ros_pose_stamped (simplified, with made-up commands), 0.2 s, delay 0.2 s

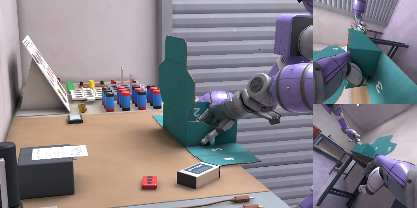R 459 -266 741, 25 66 -71, 25 66 71, 32, tips 15 23 124, 21 70 125, 4 70 125, -12 71 122. L 544 97 840, 69 0 -73, -2 100 -2, 0, tips 14 -34 125, 22 -45 124, 4 -48 123, -13 -49 121. Base. Camera 945 1240 1197, -22 -95 -21, -97 23 -1
right_pose: {position: {x: 0.4586, y: -0.2662, z: 0.7410}, orientation: {x: 0.164, y: 0.909, z: 0.377, w: 0.068}}
right_gripper: {position: 0.0322}
right_thumb: {thumb_x: 0.0148, thumb_y: 0.0229, thumb_z: 0.1243}
right_index: {index_x: 0.0208, index_y: 0.0699, index_z: 0.1254}
right_middle: {middle_x: 0.0042, middle_y: 0.0703, middle_z: 0.1251}
right_ring: {ring_x: -0.0123, ring_y: 0.0707, ring_z: 0.1217}
left_pose: {position: {x: 0.5440, y: 0.0970, z: 0.8403}, orientation: {x: -0.011, y: 0.929, z: -0.005, w: 0.370}}
left_gripper: {position: 0.0000}
left_thumb: {thumb_x: 0.0135, thumb_y: -0.0337, thumb_z: 0.1252}
left_index: {index_x: 0.0224, index_y: -0.0451, index_z: 0.1238}
left_middle: {middle_x: 0.0043, middle_y: -0.0479, middle_z: 0.1230}
left_ring: {ring_x: -0.0125, ring_y: -0.0493, ring_z: 0.1207}
base: {forward: 0.0000, left: 0.0000, turn_left: 0.000}

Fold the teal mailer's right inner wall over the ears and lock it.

right_pose: {position: {x: 0.4631, y: -0.2701, z: 0.7937}, orientation: {x: 0.165, y: 0.909, z: 0.377, w: 0.068}}
right_gripper: {position: 0.0320}
right_thumb: {thumb_x: 0.0149, thumb_y: 0.0225, thumb_z: 0.1244}
right_index: {index_x: 0.0208, index_y: 0.0692, index_z: 0.1254}
right_middle: {middle_x: 0.0042, middle_y: 0.0698, middle_z: 0.1251}
left_pose: {position: {x: 0.5457, y: 0.1007, z: 0.8273}, orientation: {x: -0.010, y: 0.929, z: 0.000, w: 0.369}}
left_thumb: {thumb_x: 0.0176, thumb_y: -0.0589, thumb_z: 0.1159}
left_index: {index_x: 0.0201, index_y: -0.0375, index_z: 0.1199}
left_middle: {middle_x: 0.0040, middle_y: -0.0453, middle_z: 0.1223}
left_ring: {ring_x: -0.0118, ring_y: -0.0483, ring_z: 0.1204}
